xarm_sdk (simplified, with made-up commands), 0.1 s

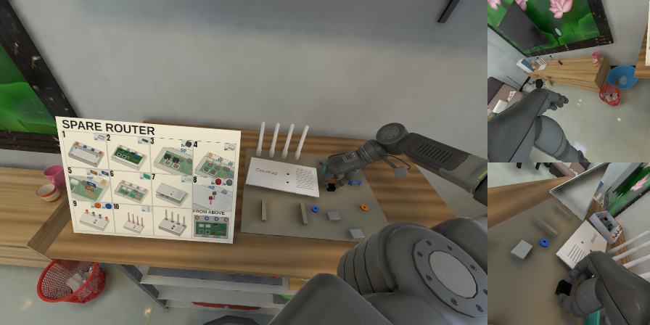R 225 -575 30, 1 0 -100, 65 76 0, 9, tips 15 29 124, 16 63 125, 7 44 66, -10 40 58, -21 40 53. L 296 417 327, 0 0 -100, -98 -17 0, 96, tips 15 12 123, 21 -106 124, 4 -106 125, -13 -107 122, -28 -104 102. Base. Head -39 40. Camera 108 -55 534, 52 -48 -70, -63 -77 7
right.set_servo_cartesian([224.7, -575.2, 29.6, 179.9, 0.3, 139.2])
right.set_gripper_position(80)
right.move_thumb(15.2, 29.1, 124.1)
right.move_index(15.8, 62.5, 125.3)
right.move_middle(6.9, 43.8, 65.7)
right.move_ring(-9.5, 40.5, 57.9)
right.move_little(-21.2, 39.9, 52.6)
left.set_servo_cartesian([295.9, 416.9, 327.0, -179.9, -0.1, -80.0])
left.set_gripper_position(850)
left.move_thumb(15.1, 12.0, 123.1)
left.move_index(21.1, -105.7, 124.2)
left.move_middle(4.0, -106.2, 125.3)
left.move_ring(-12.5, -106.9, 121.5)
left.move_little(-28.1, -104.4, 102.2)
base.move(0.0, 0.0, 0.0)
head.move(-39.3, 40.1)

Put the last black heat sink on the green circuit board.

right.set_servo_cartesian([229.7, -571.5, 54.9, 179.8, 0.4, 139.3])
right.set_gripper_position(0)
right.move_thumb(17.0, 46.6, 118.4)
right.move_index(18.2, 46.0, 119.6)
right.move_middle(6.8, 43.8, 63.8)
right.move_ring(-10.5, 41.5, 56.9)
right.move_little(-21.2, 40.7, 51.2)
left.set_servo_cartesian([295.6, 416.9, 327.1, -179.8, -0.1, -80.0])
